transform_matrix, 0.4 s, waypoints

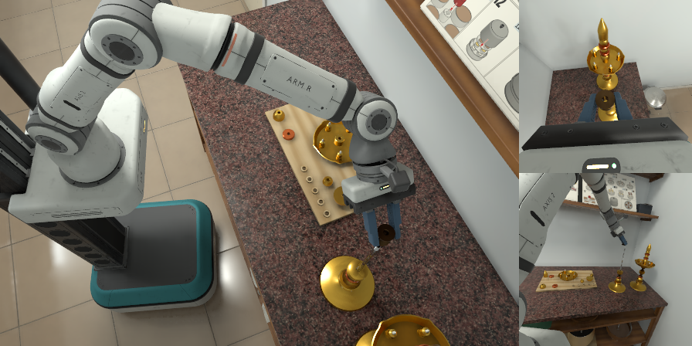R 683 -309 368, 17 -64 -75, -97 -26 0, 31. Base. Camera 456 -515 1060, 2 45 -89, 100 -8 -2
matrix: 0.192 -0.967 0.168 0.683 -0.723 -0.255 -0.641 -0.309 0.663 0.002 -0.749 0.368; gripper: 0.031
base: 0.000 0.000 0.000

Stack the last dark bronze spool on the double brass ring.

matrix: 0.170 -0.976 0.139 0.679 -0.727 -0.219 -0.651 -0.320 0.666 0.009 -0.746 0.360; gripper: 0.020
